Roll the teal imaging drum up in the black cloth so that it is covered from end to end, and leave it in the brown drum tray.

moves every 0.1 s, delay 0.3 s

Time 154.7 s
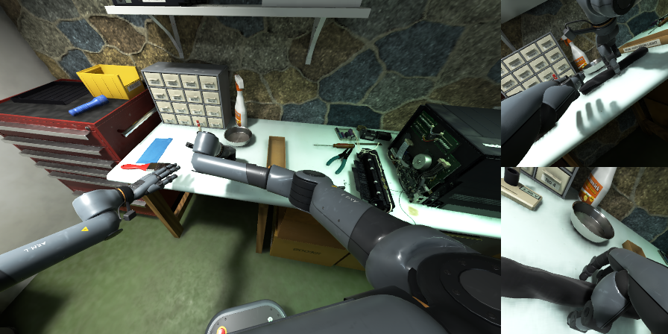C546 R474633383499600500547500588034t517512624i527580625m506544575r487540567e540584311 L423630347529590532470540414028t558397574i533357597m506347602r479360602e375565232 E489546

hold
Rt500504500i500495500
Rt500504500i500495500
Ri500495500
Rt500504500i500495500
Rt500504500i500495500
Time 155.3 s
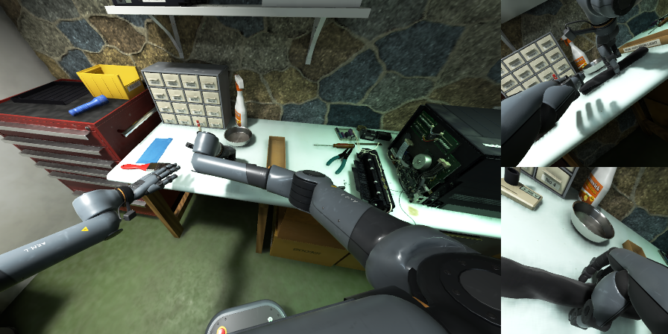C546 R474633383499600500547500588026t517517624i526575625m506544575r487540567e539584311 L423630347529590532470540414028t558397574i533357597m506347602r478359601e375565232 E489546

Rt500504500i500495500 Lr500501500
Rt500504500i500495500 Lr500497496
Rt500505500i500495500
Rt500505500i500495500
Rt500505500i500494500
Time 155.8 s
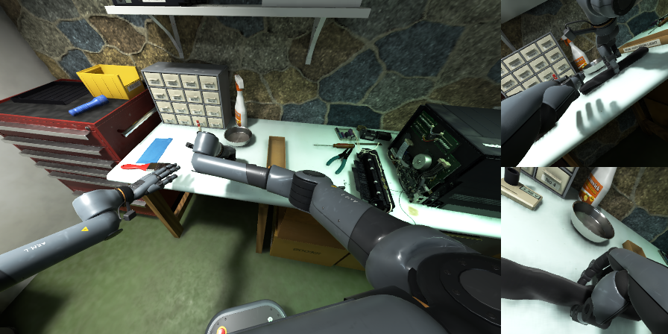C546 R474633383499600500547500588017t517522624i525567625m506544575r487540567e539584311 L423630347529590532470540414028t558397574i533357597m506347602r479360603e375565232 E489546

Rt500506499i499493499
Rt500504499i499495498
Rt501511498i499488497m500500499r500500498
Rt502517496i499483494m500500497r500500497
Rt502520495i498480493r500500497
